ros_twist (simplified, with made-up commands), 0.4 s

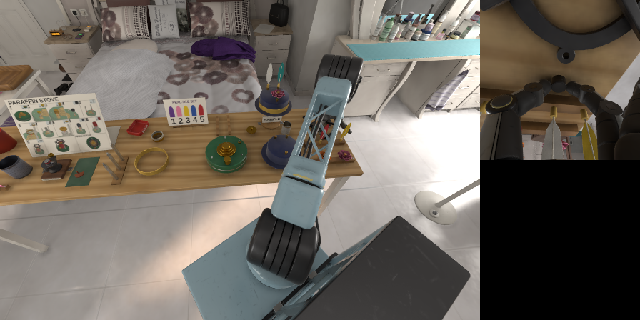R 406 -736 26, -25 6 -97, -38 -93 4, 23, tips 0 -26 176, 30 121 160, 0 20 178, -30 121 161. Base. Camera 1 160 870, 50 -35 -79, -57 -82 0

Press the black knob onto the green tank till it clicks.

twist: {linear: {x: 0.000, y: 0.000, z: 0.000}, angular: {x: 0.00, y: 0.00, z: 0.00}}
gripper: {position: 0.003}
thumb: {thumb_x: 0.000, thumb_y: 0.062, thumb_z: -0.029}
index: {index_x: 0.000, index_y: -0.013, index_z: 0.012}
middle: {middle_x: 0.000, middle_y: -0.094, middle_z: -0.054}
ring: {ring_x: 0.000, ring_y: -0.011, ring_z: 0.011}
cmd_vel: {linear: {x: 0.000, y: 0.000}, angular: {z: 0.000}}
